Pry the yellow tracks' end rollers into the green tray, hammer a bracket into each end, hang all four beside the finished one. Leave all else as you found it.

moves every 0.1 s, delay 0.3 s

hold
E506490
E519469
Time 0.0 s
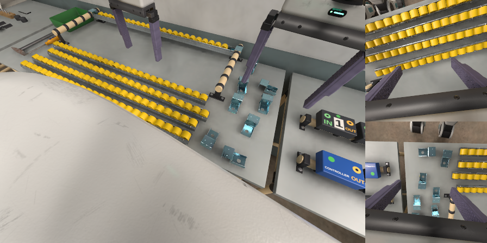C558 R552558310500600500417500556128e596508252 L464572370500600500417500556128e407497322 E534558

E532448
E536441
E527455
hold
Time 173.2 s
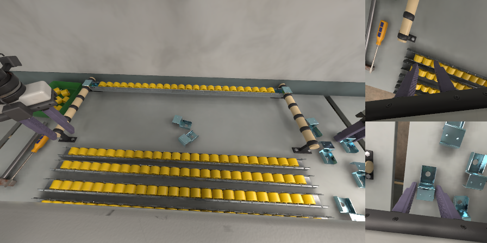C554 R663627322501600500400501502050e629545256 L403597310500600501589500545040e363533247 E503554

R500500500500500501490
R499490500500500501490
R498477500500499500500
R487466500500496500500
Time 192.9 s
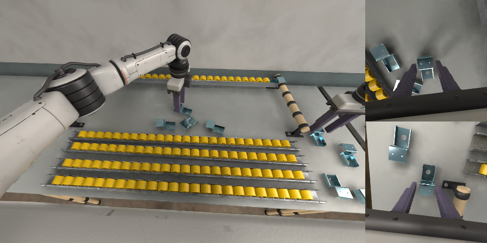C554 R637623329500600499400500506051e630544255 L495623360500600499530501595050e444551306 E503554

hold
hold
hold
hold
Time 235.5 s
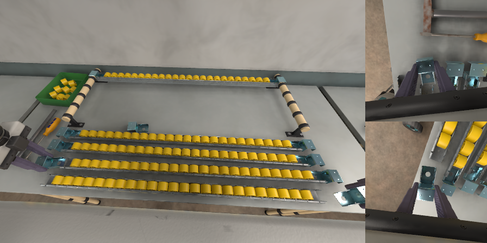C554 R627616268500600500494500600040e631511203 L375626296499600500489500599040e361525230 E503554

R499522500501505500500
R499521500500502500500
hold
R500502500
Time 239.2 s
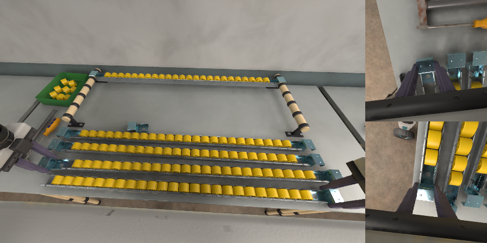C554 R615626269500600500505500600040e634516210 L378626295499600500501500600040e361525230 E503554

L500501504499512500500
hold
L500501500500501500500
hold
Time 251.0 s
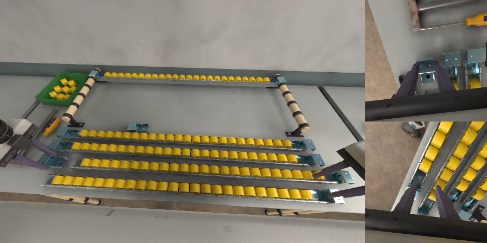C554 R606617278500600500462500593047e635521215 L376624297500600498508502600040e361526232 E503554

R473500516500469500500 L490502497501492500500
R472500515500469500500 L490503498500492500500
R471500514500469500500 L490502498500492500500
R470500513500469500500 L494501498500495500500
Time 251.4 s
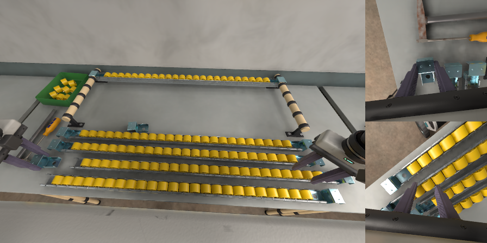C554 R594617286500600500424500564047e637533227 L371625296500600500497500600040e361524230 E503554

R470500511500469500500 L498500499
R470500510501469500500e491520528
R469500508500469501500e490516528
R469500506500468500500 Le500503499
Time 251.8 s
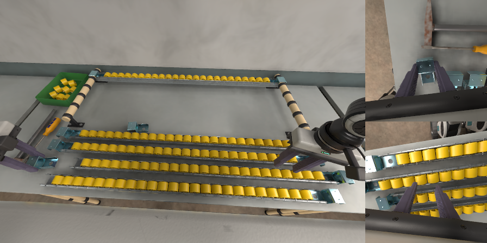C554 R582617292500600500403500522047e634545239 L368625296500600499489501599040e361523229 E503554

R469500505500468500500
R468500503500469500500
R468499502500469500500
R469500500500469500500
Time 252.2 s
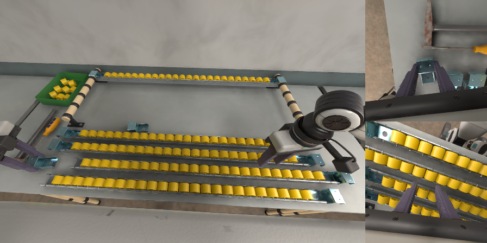C554 R568616295500600500403500474047e629552252 L368625296500600500490500599040e361524229 E503554

R469500498500469501500e482507524
R468500496500469501500
R469500495500469500500
R469500494500469500500
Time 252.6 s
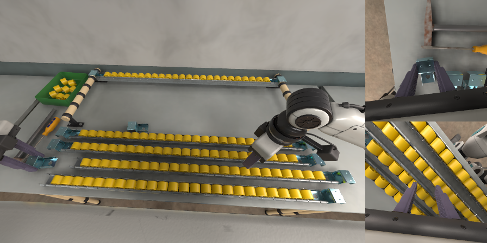C554 R554616295500600500426500433047e622558263 L368625296500600499490501599040e361524229 E503554

R469499493500469501500
R471500491500469501500
R473502491500472500500
R482510493500481500500
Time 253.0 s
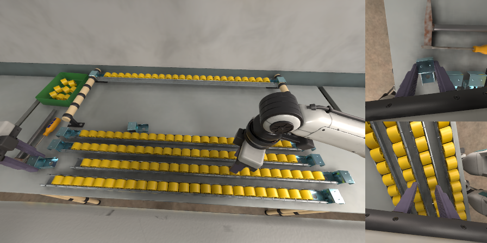C554 R541617292500600500464500407047e612561273 L368625296500600499490501599040e361524229 E503554

R491518497500490500500
R497523499
R499523499
R500515499
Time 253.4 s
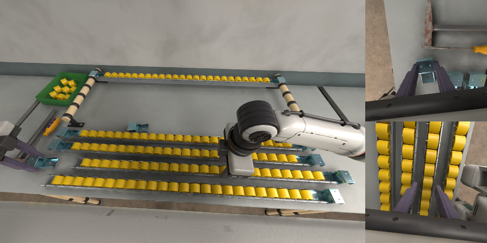C554 R533621290501600500494500400047e606564278 L368625296500600499490501599040e361524229 E503554

hold
hold
hold
hold
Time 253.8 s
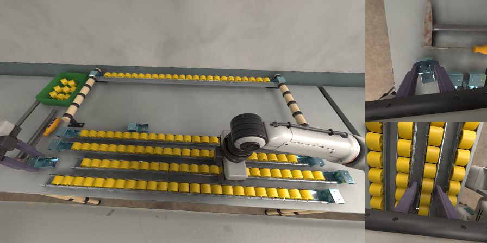C554 R532627289500600500494500400047e605567276 L368625296500600500490500599040e361524229 E503554

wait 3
R501500500500500500460
R501500500500500500460
R500500500500500500460
R500500501500500500461
hold
hold
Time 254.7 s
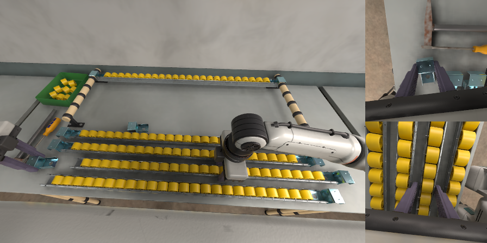C554 R532627289500600500494500400039e606567276 L368625296500600500490500599040e361524229 E503554

R496499501
R489498501
R481498501
R477498501
R477497501
R478497500
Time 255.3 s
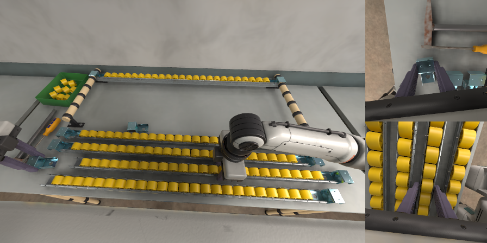C554 R530627289501600500494500400040e602568279 L368625296500600499490501599040e361524229 E503554

R480498500
R481499501
R486500501
R492500500
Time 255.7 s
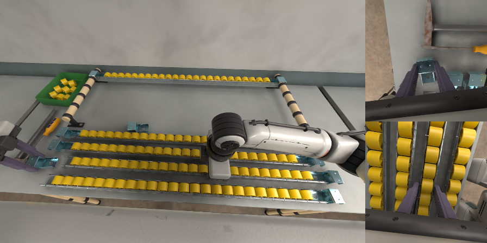C554 R521627290501600500494500400040e593570283 L368625296500600499490501599040e361524229 E503554

hold
hold
hold
R500500499500500501510
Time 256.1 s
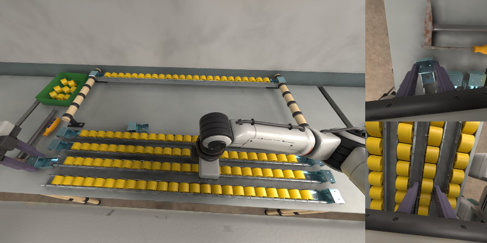C554 R516627290501600500494500400040e589571285 L368625296500600500490500599040e361524229 E503554

R500500499500500501507
hold
R500500500
R500494500e501492505 L500499502
R501485500e500481511 L500498507501500500500
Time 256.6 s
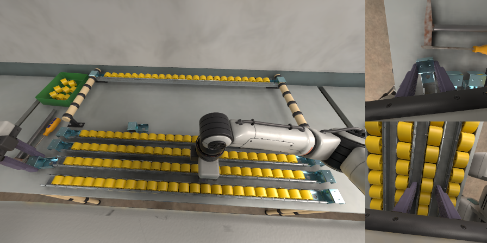C554 R516627290501600500494500400047e590571285 L368625296500600500490501599040e361524229 E503554

R501478500e501476513 L500498508
R500475500e501474513 L500498504501500501500
R500481500e500479510
R500491500
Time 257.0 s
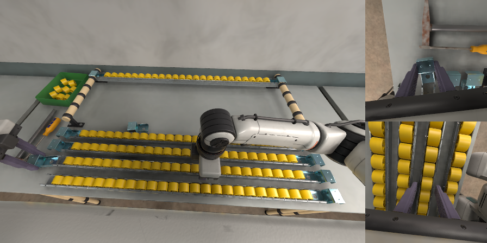C554 R516621290500600500494500400047e590565288 L368625298500600500490500599040e361525230 E503554

L500500500
R500500500
hold
L502500500
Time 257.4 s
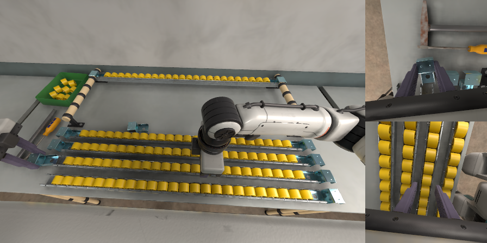C554 R516616290500600500494500400047e590559291 L368625298499600501490499599040e361524230 E503554

L506500500
L508501500
L505503499
L501503497
L500502492500500499500
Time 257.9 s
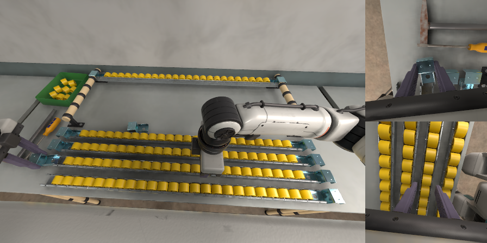C554 R516616290500600500494500400047e590559291 L370625298499600501490499599040e361525230 E503554

L501501491500501500500
L501501496500503500500
L503501501499506500500
L505500505499509500500
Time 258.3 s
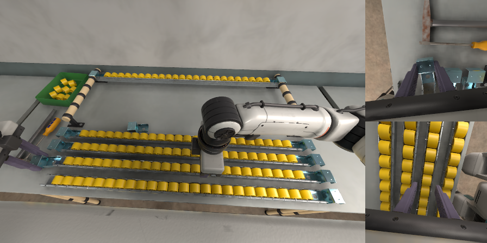C554 R516616290500600500494500400047e590559291 L370625296500600501490499599040e361523229 E503554

L505500506500509501500
hold
hold
hold
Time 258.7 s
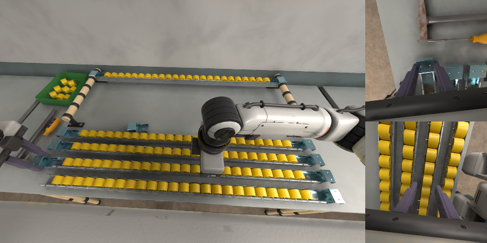C554 R516616290500600500494500400047e590559291 L372625297500600500501500600040e361525230 E503554

L505500501500501500500
L510499500500503500500
L513500500
L512500500
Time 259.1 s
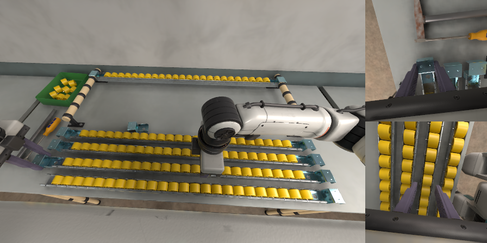C554 R516616290500600500494500400047e590559291 L373625297500600500503500600040e361525231 E503554

L508500500
hold
hold
L500500500500500500510
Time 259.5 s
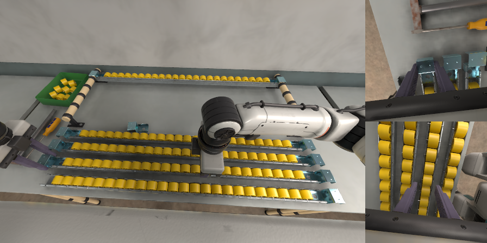C554 R516616290500600500494500400047e590559291 L377625297499600500505500600040e361526231 E503554

L500500500500500500505
hold
hold
hold
hold
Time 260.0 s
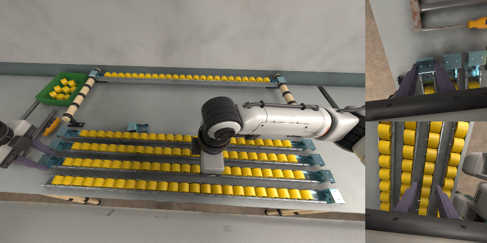C554 R516616290500600500494500400047e590559291 L378625297500600500505500600044e361526231 E503554

L500498500
L501483501500501500500
L506469504500504500500
L524473513500514500500
L542486522500525501500
